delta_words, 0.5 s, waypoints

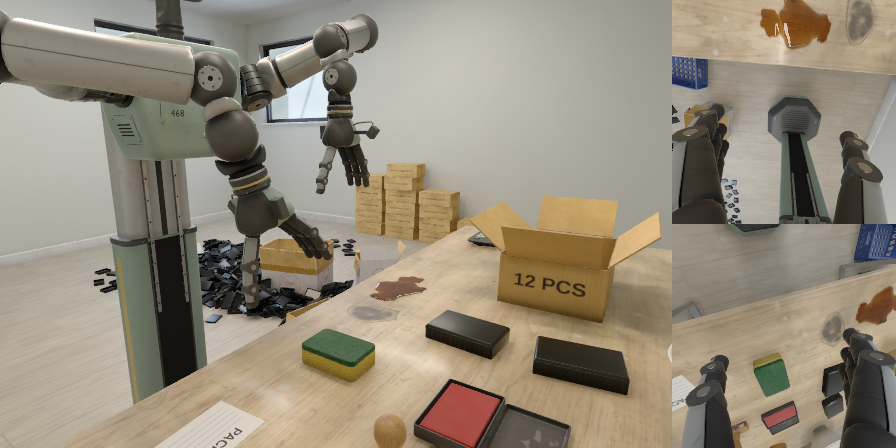R -85 226 653, 29 95 13, 65 -29 70, 126, tips 0 -75 145, 23 74 147, 0 74 147, -23 74 147. L 9 122 976, 0 100 0, -59 0 -81, 126, tips 0 76 145, 23 -74 147, 0 -74 147, -23 -74 147. Camera 340, 0 22 98, 100 1 0

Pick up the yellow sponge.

R right 22 up 31 near 48 tipnear 17 ccw 5 tipleft 3 L right 0 tipaway 0
